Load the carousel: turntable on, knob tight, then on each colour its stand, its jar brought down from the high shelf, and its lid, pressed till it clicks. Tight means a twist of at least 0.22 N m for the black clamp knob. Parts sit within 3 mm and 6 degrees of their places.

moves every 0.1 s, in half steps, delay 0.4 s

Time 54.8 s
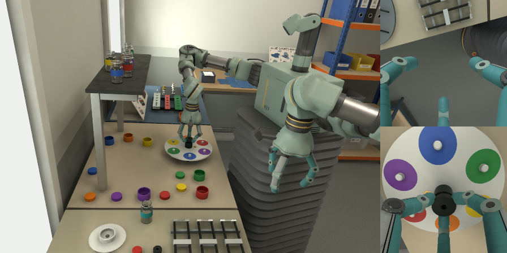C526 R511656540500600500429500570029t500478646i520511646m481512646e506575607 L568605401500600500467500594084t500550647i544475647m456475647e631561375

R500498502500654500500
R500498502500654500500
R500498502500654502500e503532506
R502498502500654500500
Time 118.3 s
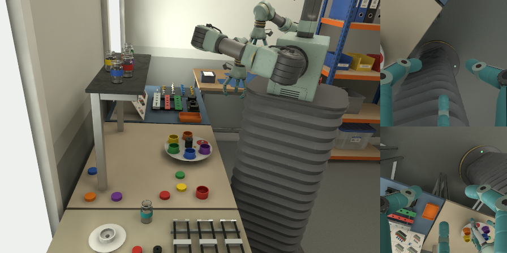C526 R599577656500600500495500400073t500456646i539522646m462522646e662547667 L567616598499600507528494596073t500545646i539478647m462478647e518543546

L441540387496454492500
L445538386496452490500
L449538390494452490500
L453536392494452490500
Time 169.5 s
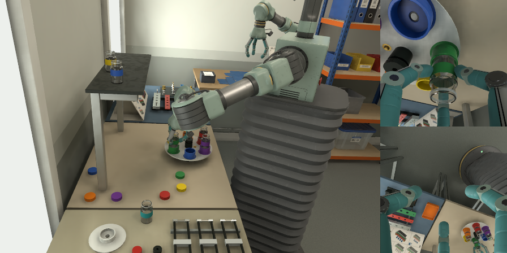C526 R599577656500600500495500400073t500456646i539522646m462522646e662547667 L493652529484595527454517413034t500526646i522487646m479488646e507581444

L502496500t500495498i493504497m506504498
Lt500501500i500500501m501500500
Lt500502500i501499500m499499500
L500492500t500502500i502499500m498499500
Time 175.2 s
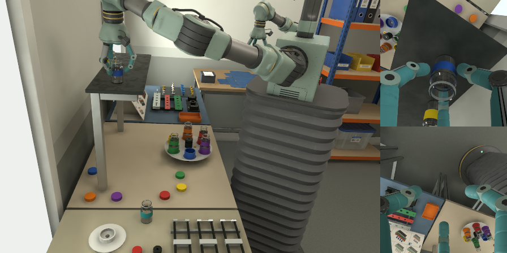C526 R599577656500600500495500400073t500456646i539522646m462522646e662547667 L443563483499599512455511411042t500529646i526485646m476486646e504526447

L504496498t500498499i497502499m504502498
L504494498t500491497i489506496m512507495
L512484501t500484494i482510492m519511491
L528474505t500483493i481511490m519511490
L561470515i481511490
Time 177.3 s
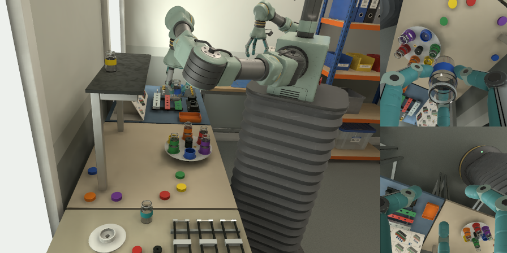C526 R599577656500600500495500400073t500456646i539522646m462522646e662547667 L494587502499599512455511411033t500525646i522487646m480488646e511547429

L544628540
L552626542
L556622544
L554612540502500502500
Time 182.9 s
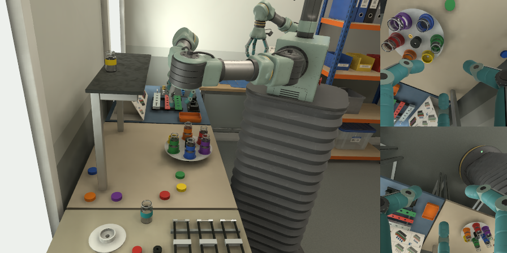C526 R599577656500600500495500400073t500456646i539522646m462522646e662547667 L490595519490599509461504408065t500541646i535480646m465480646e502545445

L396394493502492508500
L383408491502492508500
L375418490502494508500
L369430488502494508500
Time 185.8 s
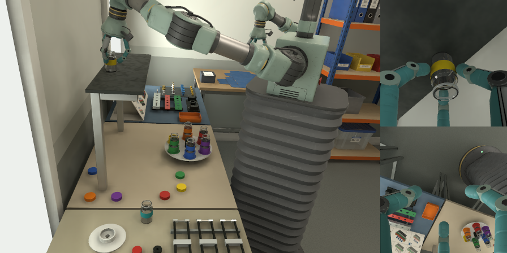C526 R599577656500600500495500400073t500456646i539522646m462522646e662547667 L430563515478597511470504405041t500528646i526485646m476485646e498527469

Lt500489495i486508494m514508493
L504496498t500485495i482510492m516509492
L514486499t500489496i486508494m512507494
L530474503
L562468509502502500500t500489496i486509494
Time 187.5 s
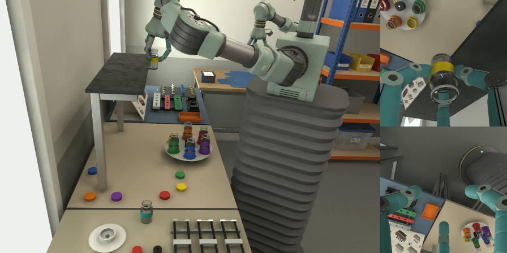C526 R599577656500600500495500400073t500456646i539522646m462522646e662547667 L473563527481597513460504408034t500525646i524486646m480488645e500529455

L515640529502512500500
L515642529500512500500e489580519
L517640529500512502500
L523640531502512502500i481513490m516510492
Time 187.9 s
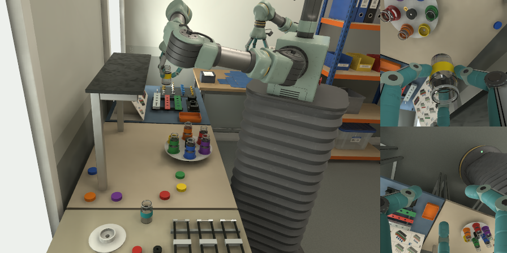C526 R599577656500600500495500400073t500456646i539522646m462522646e662547667 L482583534484598514453505412034t500525646i524486646m480488645e497542457

L527638533502512504500
L532638535502512504500
L534634535502510504500
L531626531500508504500
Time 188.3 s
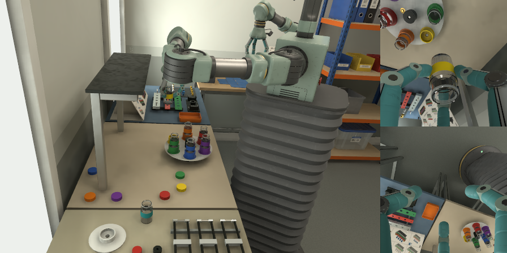C526 R599577656500600500495500400073t500456646i539522646m462522646e662547667 L484607539485598515448505415034t500525646i524486646m480488645e496555461

L527612527500506504500
L519586519
L513560513502504502500
L506532506
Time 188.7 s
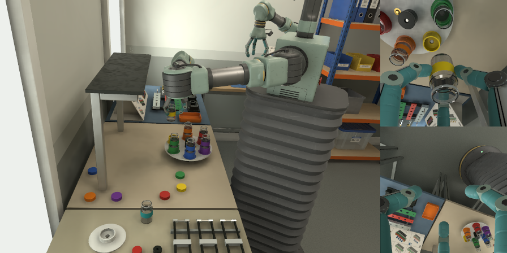C526 R599577656500600500495500400073t500456646i539522646m462522646e662547667 L489629545484597517442505418034t500525646i524487646m480488645e496570466

hold
hold
L500498498
hold
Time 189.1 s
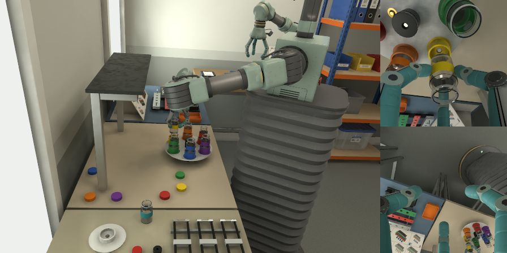C526 R599577656500600500495500400073t500456646i539522646m462522646e662547667 L492644549483597517440504420034t500525646i524487646m480488645e497578469

hold
L500504498494500500500
L500510500490500500500
L500516500
L500520500e499502518
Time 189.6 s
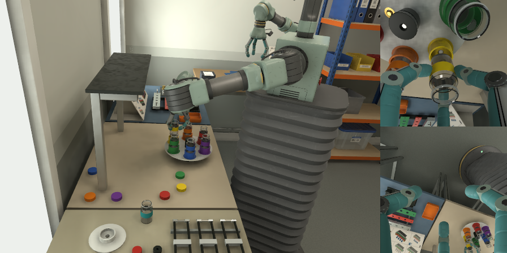C526 R599577656500600500495500400073t500456646i539522646m462522646e662547667 L492645549483597518440504420034t500525646i524487646m480488645e498578469

L500522498i482514490m515510493
L500522496
L502520496
L502516496
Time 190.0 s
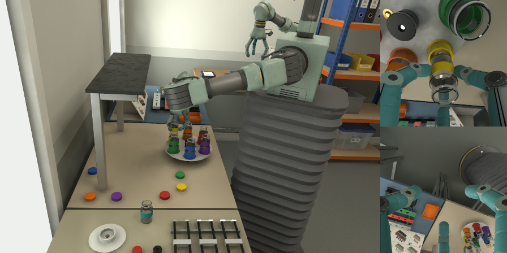C526 R599577656500600500495500400073t500456646i539522646m462522646e662547667 L492647550483598514440501420034t500525646i524487646m480488645e497578472

L502512498
L502508498
L502506498
hold
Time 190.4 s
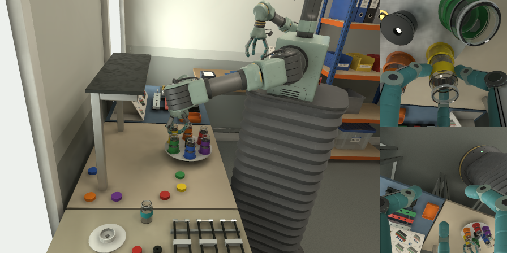C526 R599577656500600500495500400073t500456646i539522646m462522646e662547667 L492651549483598513440500420034t500526646i524487646m480488645e498580473

Lt501484493i481513490m514509493
hold
hold
L500498498t500492497i490507496m507505497
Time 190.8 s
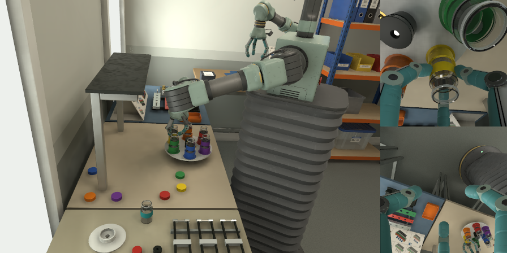C526 R599577656500600500495500400073t500456646i539522646m462522646e662547667 L492653550483598514440500420034t500526646i524488646m480489645e498581473

L500498500t500501500i500501500m501500500
L500496500t500501500i501499500m499499500
L500492500t500502500i502499500m498499500
L502478498t500503500i503498500m497498500
L502460498t500508500i507496500m491495500
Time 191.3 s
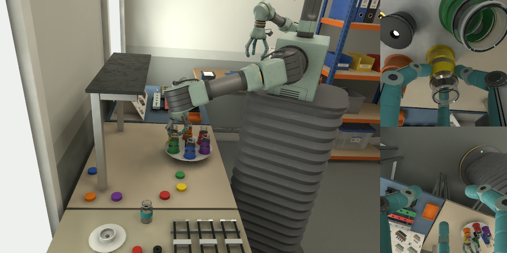C526 R599577656500600500495500400073t500456646i539522646m462522646e662547667 L492653549483598514440500420035t500526646i524487646m480489646e498581473

L502442496t500511500i509494501m488493501
L500434490i507495501
L499436468500494498500
L497442440500490494500i501499500
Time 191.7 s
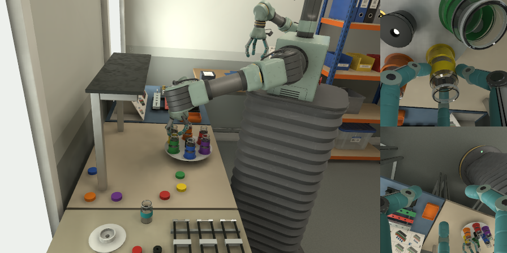C526 R599577656500600500495500400073t500456646i539522646m462522646e662547667 L492651550483598514440501420041t500530646i527486646m477487646e498579473

L496452408500482490500
L495462384499478488500
L498480368497474486500
L504496364495474486500
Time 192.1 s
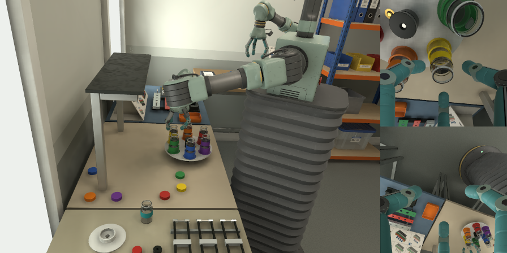C526 R599577656500600500495500400073t500456646i539522646m462522646e662547667 L492641548483598513441501419062t500540646i534480647m466481647e497573469

L510516365495474486500e543490392
L512532369495474488500e548494400
L518548373495472488500
L523560379493472488500
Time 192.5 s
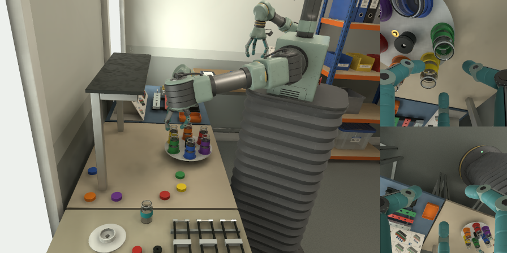C526 R599577656500600500495500400073t500456646i539522646m462522646e662547667 L491636529488599511451504413063t500540646i534480647m466481647e501570451

L529568385494474490500
L531574388494476492500
L535576390494478492500
L537576394494478494500
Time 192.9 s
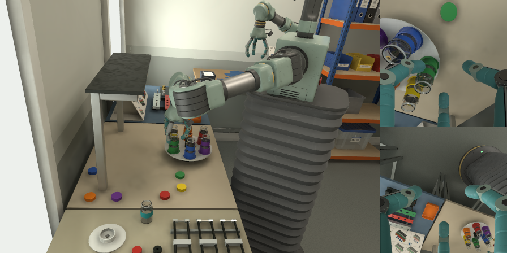C526 R599577656500600500495500400073t500456646i539522646m462522646e662547667 L493642508493600507465505406063t500540646i534480647m466481647e509570434

L536570404496482496500
L532562416496486496500
L523546435496490498500
L518532453
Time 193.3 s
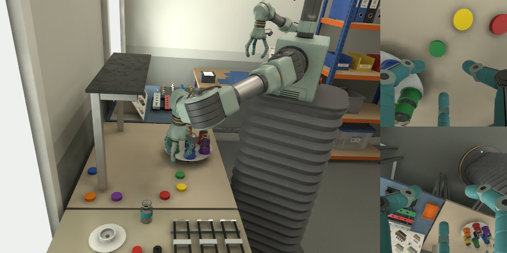C526 R599577656500600500495500400073t500456646i539522646m462522646e662547667 L498654490498600503479502402063t500540646i534480647m466481647e518571423

L511516473
L507506488500498500500
L502500496
hold
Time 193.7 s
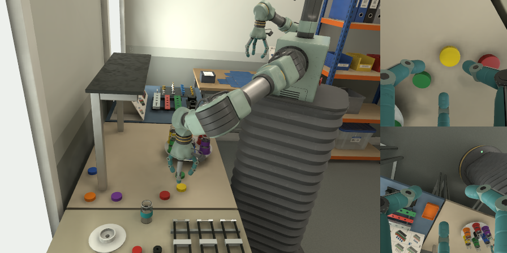C526 R599577656500600500495500400073t500456646i539522646m462522646e662547667 L503664477500600500487500401063t500540646i534480647m466481647e524572418

hold
hold
L502508498t500495500i495502500m505502500
L502520498
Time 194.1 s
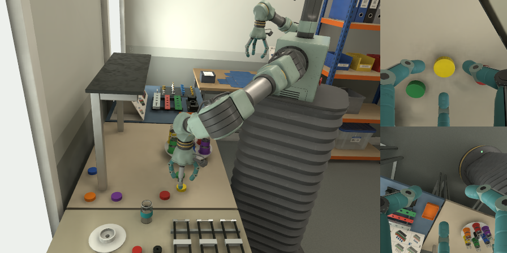C526 R599577656500600500495500400073t500456646i539522646m462522646e662547667 L504666475500600500488500401063t500540646i534480647m466481647e524572417

L504530498t500495500i495502500m505503500
L504532498t500495500i496503500m504503500
L504530500t500495500i496503500m504503500
L502524500t500495500i496503500m504503500
L500516500t500495500i495503500m505503500
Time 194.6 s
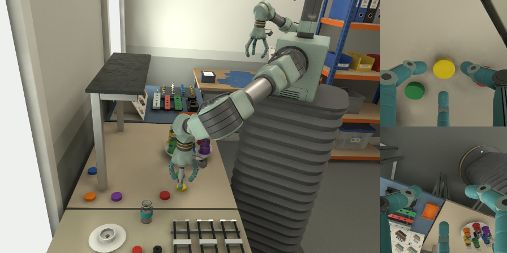C526 R599577656500600500495500400073t500456646i539522646m462522646e662547667 L504668474500600500488500401054t500535646i530482647m470482647e524573418

L500508500t500495500i495502500m505502500
Lt500495500i495502500m505502500
L502500500t500495500i495503500m505502500
Lt500499500i499501500m501501500
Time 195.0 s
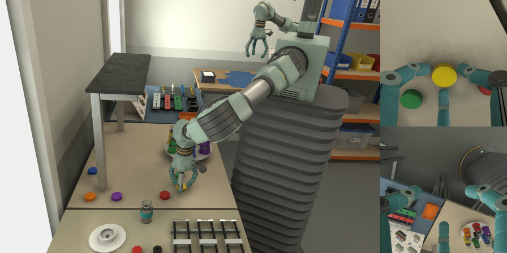C526 R599577656500600500495500400073t500456646i539522646m462522646e662547667 L504673475500600500488500401042t500529646i526485647m475486647e524575419

Lt500492497i489507495m511507495
Lt500484493i479512489m520512489
L502494500t500478489i473516483m527516483
L500476504t500479490i474515485m526515485
L497454514m525514485
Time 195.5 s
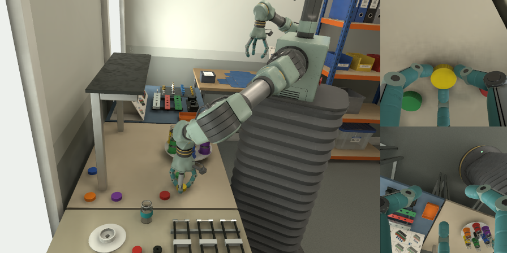C526 R599577656500600500495500400073t500456646i539522646m462522646e662547667 L504673475500600500488500401036t500526647i523487647m478487647e524576419

L488430539e479476513
L481416567e465484530
L476408591e450490550
L473408607
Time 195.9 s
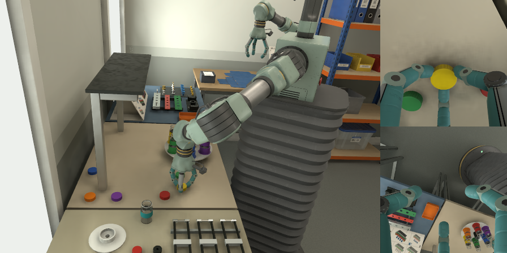C526 R599577656500600500495500400073t500456646i539522646m462522646e662547667 L504672475500600500488500401032t500524646i521488646m479489646e524575419

L473408613
L473408615
L475410617
L479414619
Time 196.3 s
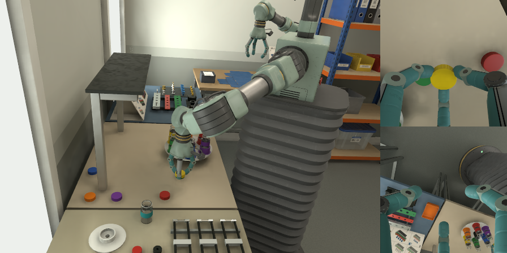C526 R599577656500600500495500400073t500456646i539522646m462522646e662547667 L500659486500600500488500401032t500524646i521488646m479489646e517572425

L484428627
L486442633500502500500
L490464641e446494639
L492482642
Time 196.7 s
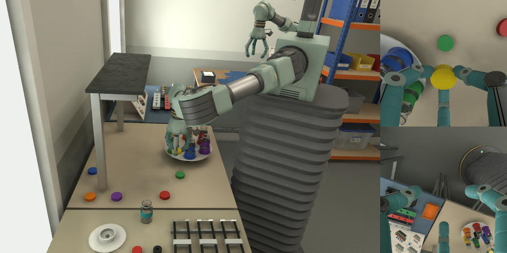C526 R599577656500600500495500400073t500456646i539522646m462522646e662547667 L495643507500600500488500401032t500524646i521488646m479489646e507571439

L496502634
L497512620
L498516590
L501514562
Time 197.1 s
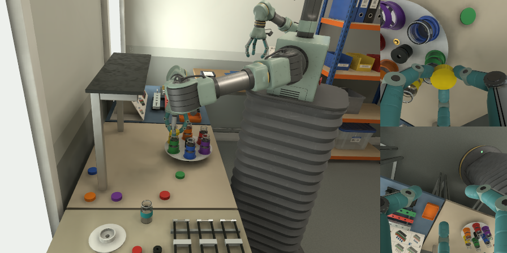C526 R599577656500600500495500400073t500456646i539522646m462522646e662547667 L493636527500600500487500401032t500524646i521488646m479489646e498570460

L501508532
hold
L500500502i475515485m525513486
hold
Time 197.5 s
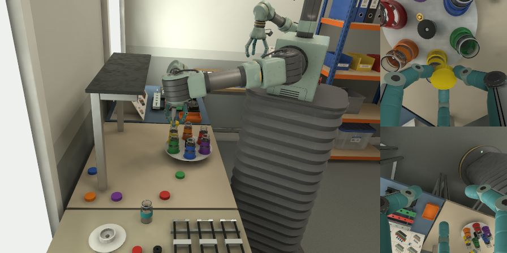C526 R599577657500600500495500400073t500456646i539522646m462522646e662547667 L492638546500600500487500401032t500524646i521488646m479489646e495573477

hold
hold
L500506498
L498514498500500502500
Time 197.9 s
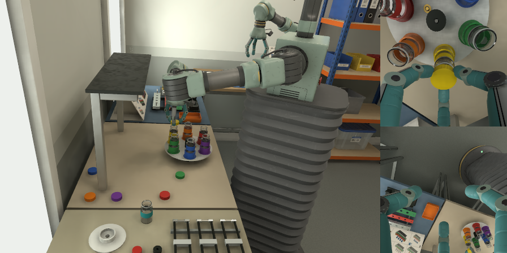C526 R599577656500600500495500400073t500456646i539522646m462522646e662547667 L492639549500600500487500401032t500524646i521488646m480488646e495573479

L498520498
L498520498
L500518498
L500516496
L502514496
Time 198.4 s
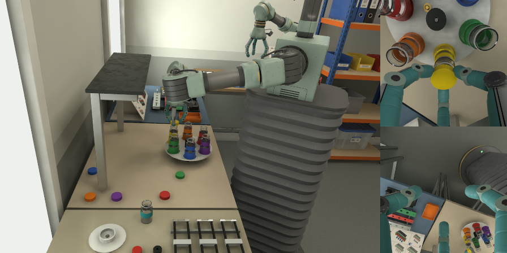C526 R599577656500600500495500400073t500456646i539522646m462522646e662547667 L492640550499600500487500401032t500524646i521488646m480488646e496574479

L502514496
L502512498
L502512498
hold
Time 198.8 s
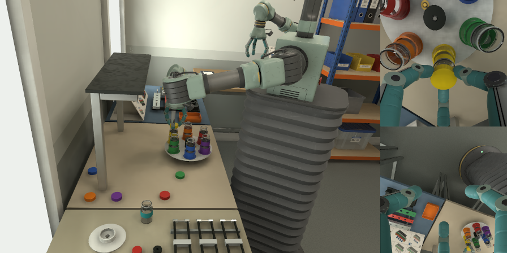C526 R599577656500600500495500400073t500456646i539522646m462522646e662547667 L492644550499600500487500401032t500524646i521488646m480488646e496576479

hold
L502504498
L502498498
L502490498
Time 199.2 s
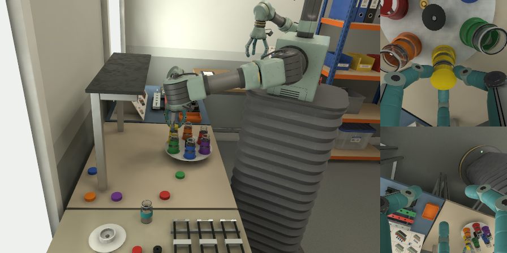C526 R599577656500600500495500400073t500456646i539522646m462522646e662547667 L492645549499600500487500401032t500524646i521488646m480488646e496577480

L502486496
L502484496
hold
hold
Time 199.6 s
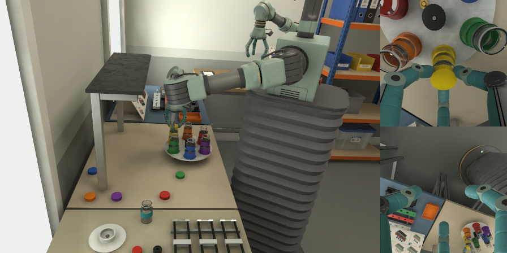C526 R599577656500600500495500400073t500456646i539522646m462522646e662547667 L492645550499600500487500401032t500524646i521488646m480488646e496577480

L502496498
hold
hold
L500502496
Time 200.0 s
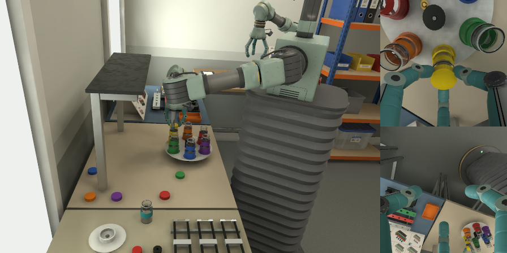C526 R599577656500600500495500400073t500456646i539522646m462522646e662547667 L492643549499600500487500401032t500524646i521488646m480488646e496576479

L500506496
L502510496
L502510496
hold
hold
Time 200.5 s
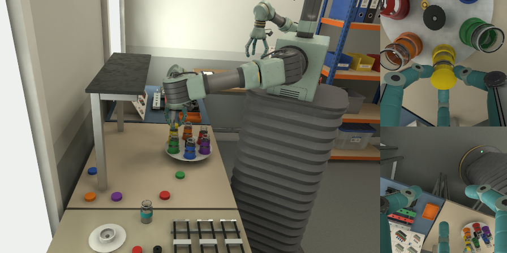C526 R599577656500600500495500400073t500456646i539522646m462522646e662547667 L492643550499600500487500401032t500524646i521488646m480488646e496576479

hold
hold
L502498498t500490496i487508494m513507494
Lt500501500i499500500m501500500
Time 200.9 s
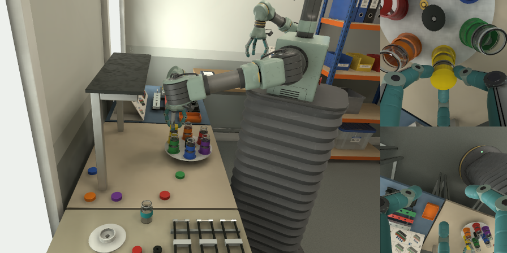C526 R599577656500600500495500400073t500456646i539522646m462522646e662547667 L492645549499600500487500401032t500524646i521488646m480488646e496577479

L502496498t500502500i501499500m499499500
L502494498t500502500i502499500m498499500
L502484498t500503500i503498500m497498500
L502472494t500508500i507496500m492496500
L501462476502500498500t500513500i511494500m488493500
L500460452t500510500
L498464420502500496500
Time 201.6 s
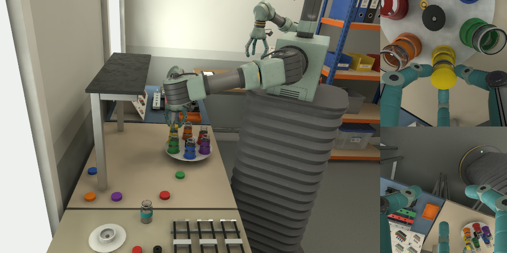C526 R599577656500600500495500400073t500456646i539522646m462522646e662547667 L492645549499600500487500401037t500527646i524487646m478487646e496577479

L497474394502500494500
L496488374502500492500
L496502366
L498518368502500496500
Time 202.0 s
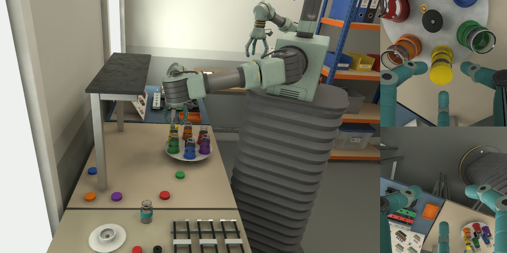C526 R599577657500600500495500400073t500456646i539522646m462522646e662547667 L492639545500600501487501401061t500539646i533481646m467481646e496573473

L500534372
L511554381
L519570391498500500500
L532584406498500502500e543520434
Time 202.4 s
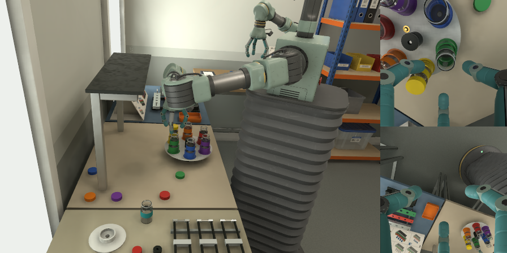C526 R599577656500600500495500400073t500456646i539522646m462522646e662547667 L491638526503600502487502401063t500540646i535480646m465480646e500571453

L542590420498500504500
L547588438498500506500
L546580452
L537562468498500504500
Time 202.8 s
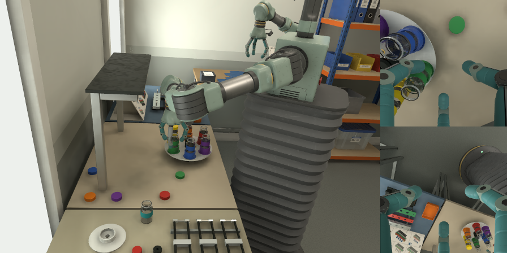C526 R599577656500600500495500400073t500456646i539522646m462522646e662547667 L493647507504600502487502401064t500540646i535480646m465480646e508574438

L527544479
L516524489
L510510494
hold
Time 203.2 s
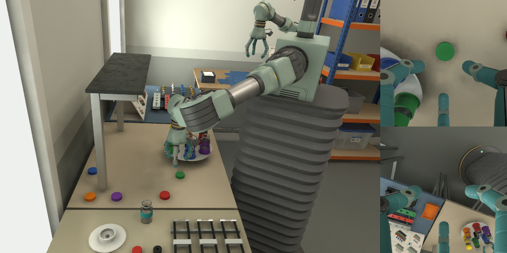C526 R599577656500600500495500400073t500456646i539522646m462522646e662547667 L499661497501600501487501401064t500540646i535480646m465480646e513578432

hold
hold
L502508500t500496500i496502500m504502500
L500518500500500502500
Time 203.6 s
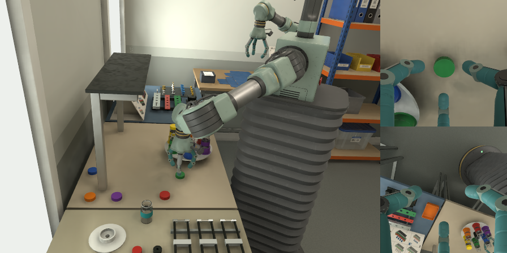C526 R599577656500600500495500400073t500456646i539522646m462522646e662547667 L502666495500600500487500401064t500540646i535480646m465480646e514580431

L500528500t500496500i496502500
L502532498t500496500i496502500m504502500
L502530498t500496500i496502500m503502500
L502524498t500496500i496502500m503502500
L500516498t500496500i496502500m503502500
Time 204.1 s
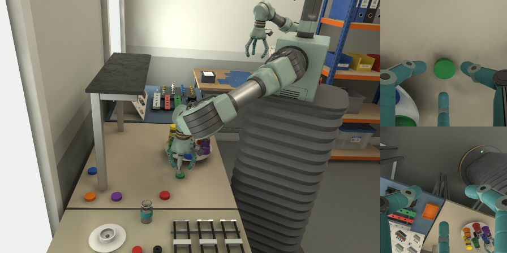C526 R599577656500600500495500400073t500456646i539522646m462522646e662547667 L502668495500600500487500401056t500536646i531482646m468482646e515581432

L500508498t500496500i496502500m503502500
Lt500496500i496502500m503502500
L502500500t500496500i496502500m503502500
Lt500496500i496502500m503502500
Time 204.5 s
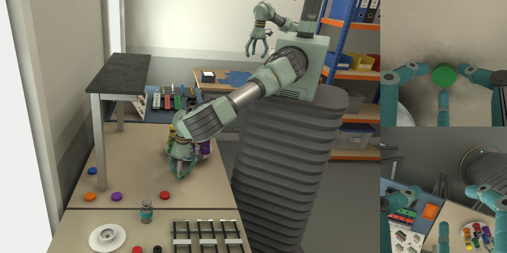C526 R599577656500600500495500400073t500456646i539522646m462522646e662547667 L502673495500600500487500401047t500531646i527484646m472484646e515584433

Lt500496500i496502500m503502500
Lt500496500i496502500m503502500
Lt500498499i496503498m503502499
Lt500490496i486508493m514508494
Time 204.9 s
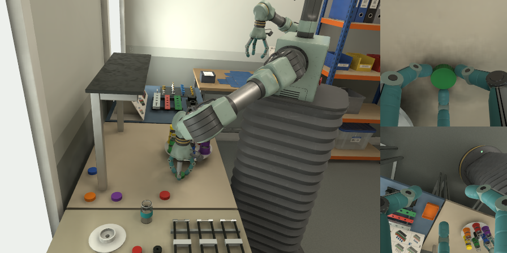C526 R599577656500600500495500400073t500456646i539522646m462522646e662547667 L502673495500600500487500401038t500526646i523487646m475486646e515584433

L500494498t500482492i477514487m523513488
L500480498t500479490i475515485m526514485
L496462502i477514486m525514486
L488434511502500498500
L477412523m524514487e478458507
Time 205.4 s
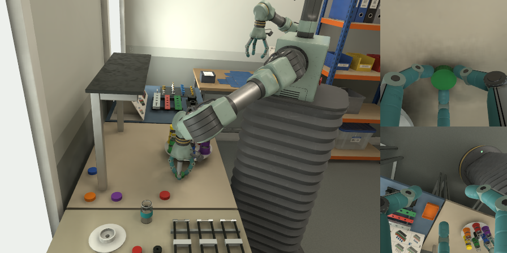C526 R599577656500600500495500400073t500456646i539522646m462522646e662547667 L502673495500600500487500401034t500525646i520488646m477487646e515584433

L468398537502500496500t500481491
L462394550502500496500
L463396564502500496500
L469402573
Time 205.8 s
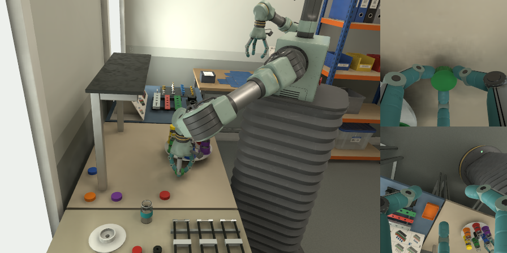C526 R599577656500600500495500400073t500456646i539522646m462522646e662547667 L501667496500600501487501401032t500523646i520488645m478487645e514580432

L478412587
L490428597498500502500
L500450598
L506470592498500504500
